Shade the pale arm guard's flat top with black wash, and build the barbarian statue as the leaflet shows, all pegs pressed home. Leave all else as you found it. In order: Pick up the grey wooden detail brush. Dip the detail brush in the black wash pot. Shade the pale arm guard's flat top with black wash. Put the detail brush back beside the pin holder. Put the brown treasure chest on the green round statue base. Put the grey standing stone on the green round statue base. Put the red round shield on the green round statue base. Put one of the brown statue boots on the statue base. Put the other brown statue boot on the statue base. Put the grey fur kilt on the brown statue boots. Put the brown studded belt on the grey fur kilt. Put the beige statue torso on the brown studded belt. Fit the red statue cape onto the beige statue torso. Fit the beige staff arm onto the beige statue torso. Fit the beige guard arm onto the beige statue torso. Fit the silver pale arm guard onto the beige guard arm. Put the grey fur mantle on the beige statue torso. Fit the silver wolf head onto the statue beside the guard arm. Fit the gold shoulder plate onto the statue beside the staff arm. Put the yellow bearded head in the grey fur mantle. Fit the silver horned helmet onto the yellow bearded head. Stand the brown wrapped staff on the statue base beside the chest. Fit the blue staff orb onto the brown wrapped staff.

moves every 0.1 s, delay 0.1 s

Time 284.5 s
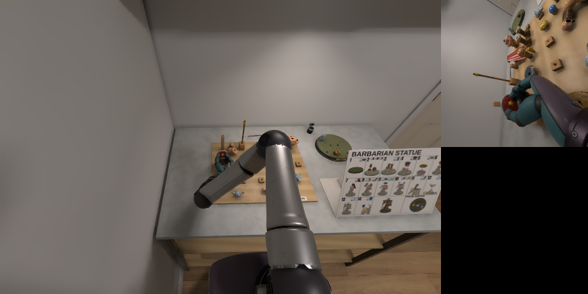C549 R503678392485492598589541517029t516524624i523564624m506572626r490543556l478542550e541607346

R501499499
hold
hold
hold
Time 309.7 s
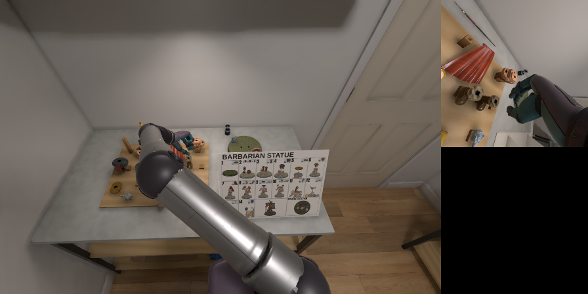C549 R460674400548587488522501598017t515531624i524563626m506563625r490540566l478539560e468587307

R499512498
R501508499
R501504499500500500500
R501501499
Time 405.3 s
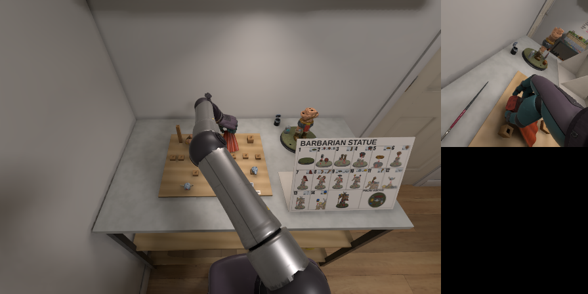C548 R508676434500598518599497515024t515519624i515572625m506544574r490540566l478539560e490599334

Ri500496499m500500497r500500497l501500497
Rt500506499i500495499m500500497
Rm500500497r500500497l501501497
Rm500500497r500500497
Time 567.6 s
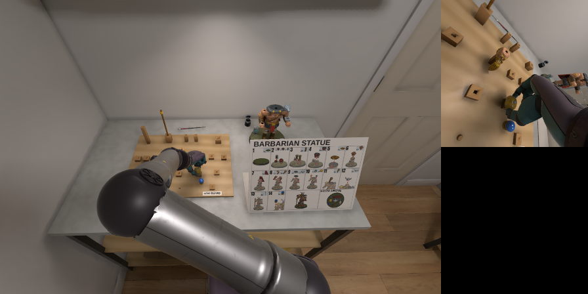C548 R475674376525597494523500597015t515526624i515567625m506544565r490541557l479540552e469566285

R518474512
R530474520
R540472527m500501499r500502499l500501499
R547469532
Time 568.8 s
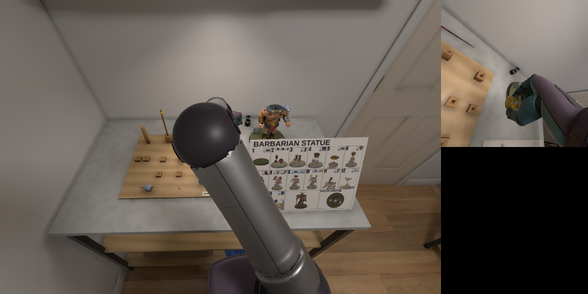C548 R519642408525597495522499597015t515526624i515567625m506545562r490543556l478542551e498549304

R552465536
R553466536
R552466536
R549468533501500500500
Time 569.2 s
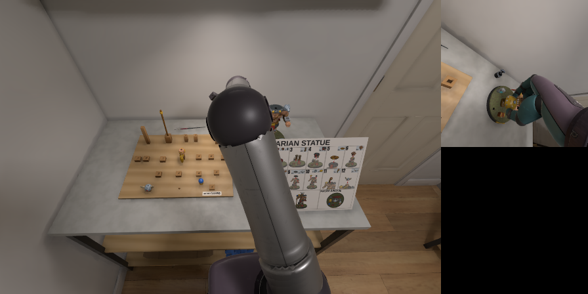C548 R534632419525597495522499598015t515526624i515567625m506545562r490543556l478542551e511548311

R545471530
R536481524
R527492517501499500500
R516504510
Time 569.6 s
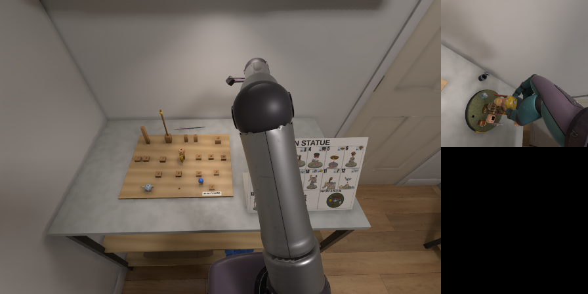C548 R543626429525597496521499598015t515526624i515567625m506545562r490543556l478542551e516552319

R508512504
R503513501
R501510499
hold
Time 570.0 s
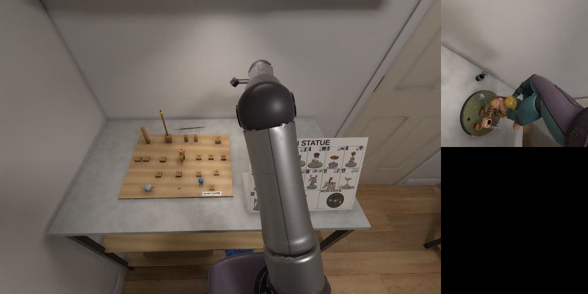C548 R545631430525597497520498598015t515526624i515567625m506545562r490543556l478542551e517553321

hold
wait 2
R501502498500500499500
R501504498499500498500
R501505498499500497500
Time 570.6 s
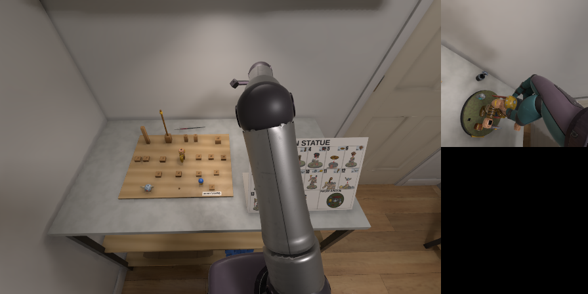C548 R545631430526596496520498598015t515526624i515567625m506545562r490543556l478542551e516554321

R501505498t500520494i504480493
hold
hold
hold
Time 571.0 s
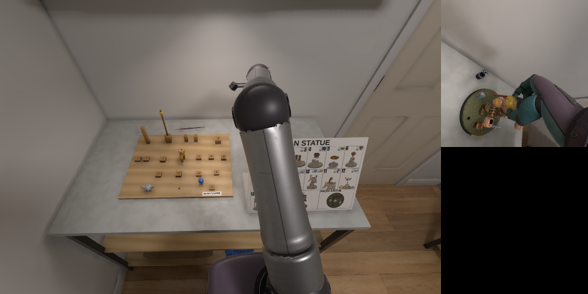C548 R545633430528596496520498598015t514526624i516567625m506545562r490543556l478542551e515555321

hold
hold
R501499500t504520495i502481494
R501500500
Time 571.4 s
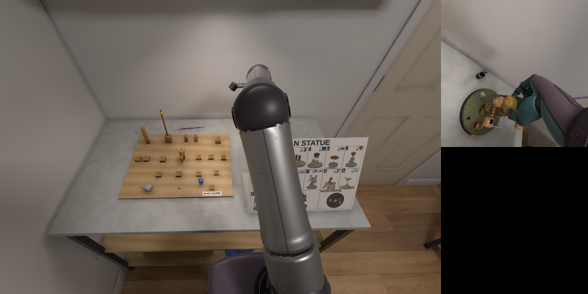C548 R545633430528596496520498598015t513526624i516567625m506545562r490543556l478542551e515555321

R501501499
hold
R501501499
R501501499
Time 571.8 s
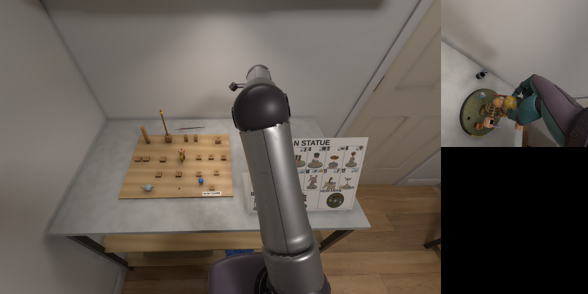C548 R545633430528596496520498598015t514526624i516567625m506545562r490543556l478542551e515555321

hold
R501501499
hold
hold
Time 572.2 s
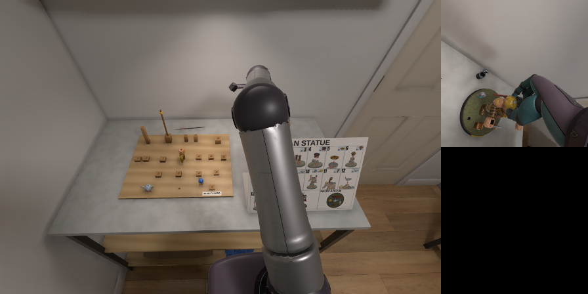C548 R545634430528596496520498598015t514526624i516567625m506545562r490543556l478542551e515555322

hold
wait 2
Rt504520494
hold
hold
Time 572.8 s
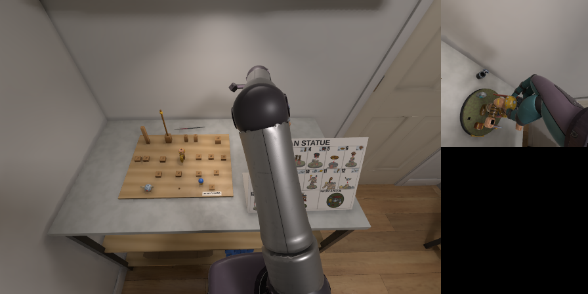C548 R545634430528596496520498598015t515526624i516567625m506545562r490543556l478542551e515555322

R501500499
R500501499
R500502499
R501503499
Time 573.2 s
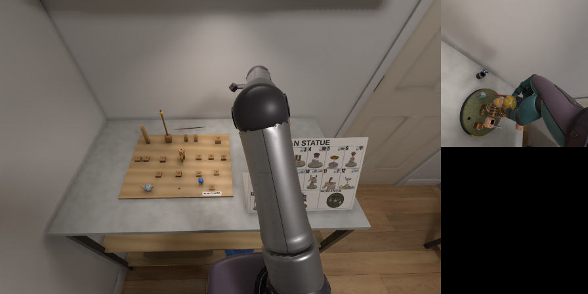C548 R545634430528596496520498598015t516526624i516567625m506545562r490543556l478542551e515555322

R501503499
hold
R501502498
R501502498
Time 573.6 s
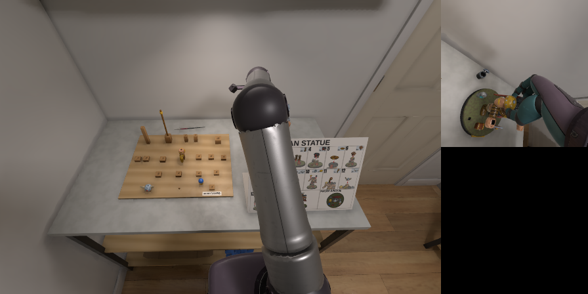C548 R548633429528596496521498598015t516526624i516567625m506545562r490543556l478542551e518554321

hold
hold
Rt501515496i501486496
Rt500505499i500495499
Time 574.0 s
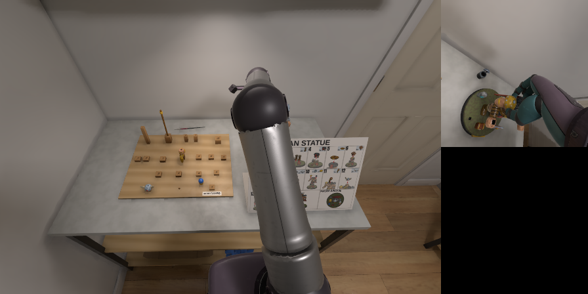C548 R548634429528596496521498598016t516525624i516568625m506545562r490543556l478542551e518554321

Rt500499500i500501500
Rt501497500i501503500
R502501499t501495500i501505500
Rt500493500i500507500m500499505r500498504l500498504
Rt499495500i499506500m500498507r500499504l500499503
Rt499498500i499503500m500499508r500498507l501498506
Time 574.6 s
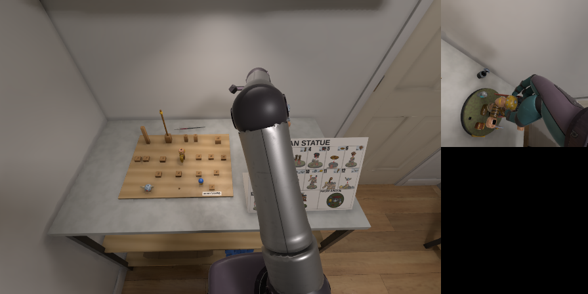C548 R545636430528596496520498598026t516518624i516575625m506544567r490542559l478540553e515556322

Rt499500500i499500500m500500506r500500504
Rm500500505r500500504l500500503
R500498499r500500502l500500502
R499493499r500500502l500500502
